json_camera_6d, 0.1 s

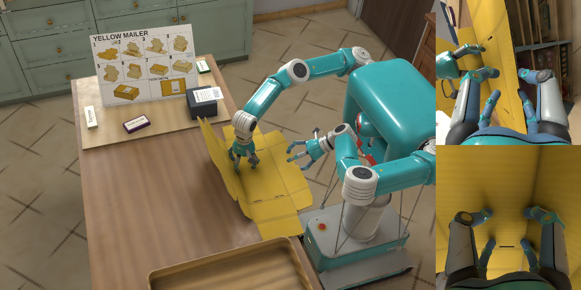R 96 66 1726, 2 68 74, -87 -36 35, 69, tips 0 -42 123, 41 0 123, 0 41 123, -42 0 123. L 281 51 1706, -78 39 49, 49 -12 87, 45, tips 0 29 124, 28 0 123, 0 -29 123, -34 0 124. Base. Camera 1329, -2 -68 -73
{"right": {"position": [0.096, 0.066, 1.726], "rotation": [-0.498, 0.645, -0.580, -0.867, -0.357, 0.347], "gripper": 0.069, "thumb": [0.000, -0.042, 0.123], "index": [0.041, 0.000, 0.123], "middle": [0.000, 0.041, 0.123], "ring": [-0.042, 0.000, 0.123]}, "left": {"position": [0.281, 0.051, 1.706], "rotation": [-0.398, -0.913, 0.092, 0.486, -0.124, 0.865], "gripper": 0.045, "thumb": [0.000, 0.029, 0.124], "index": [0.028, 0.000, 0.123], "middle": [0.000, -0.029, 0.123], "ring": [-0.034, 0.000, 0.124]}, "base": [0.000, 0.000, 0.000]}

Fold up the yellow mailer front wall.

{"right": {"position": [0.095, 0.073, 1.734], "rotation": [-0.498, 0.648, -0.576, -0.867, -0.357, 0.347], "gripper": 0.074, "thumb": [0.000, -0.042, 0.123], "index": [0.046, 0.000, 0.124], "middle": [0.000, 0.046, 0.124], "ring": [-0.041, 0.000, 0.124]}, "left": {"position": [0.266, 0.030, 1.700], "rotation": [-0.397, -0.913, 0.092, 0.485, -0.123, 0.866], "gripper": 0.045, "thumb": [0.000, 0.028, 0.124], "index": [0.029, 0.000, 0.124], "middle": [0.000, -0.029, 0.123], "ring": [-0.028, 0.000, 0.123]}, "base": [0.000, 0.000, 0.000]}
